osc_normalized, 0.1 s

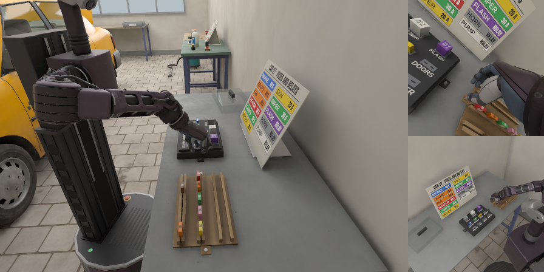R 513 -130 86, 1 0 -100, 96 29 1, 21, tips 12 23 104, 20 56 105, 5 56 105, -8 33 56, -18 33 50. Base. Camera 698 -755 526, -22 83 -51, 97 24 -2

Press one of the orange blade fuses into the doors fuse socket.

[0.040, -0.127, -0.042, 0.000, 0.000, 0.000, 0.49, 0.000, 0.000, 0.000, 0.000, 0.000, 0.000, 0.000, 0.000, 0.000, 0.000, 0.000, 0.000, 0.000, 0.000, 0.000, 0.000, 0.000, 0.000]
